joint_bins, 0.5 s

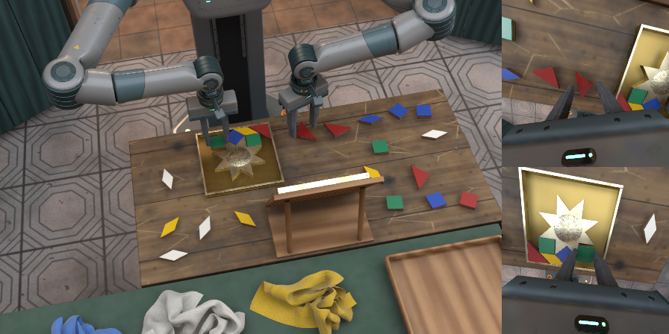R joints 85 33 -97 127 -100 85 -86, 456 -111 46, 0 0 -100, 0 -100 0, 40. L joints 87 36 -103 127 -101 80 -68, 461 133 36, 0 0 -100, 33 -94 0, 57. Torso joints 670. Base. Camera 1609 -151 1471, -59 7 -81, 18 98 -5

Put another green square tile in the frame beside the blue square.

123 128 125 125 121 126 127 73 123 127 125 125 122 126 127 113 128 128 128 128
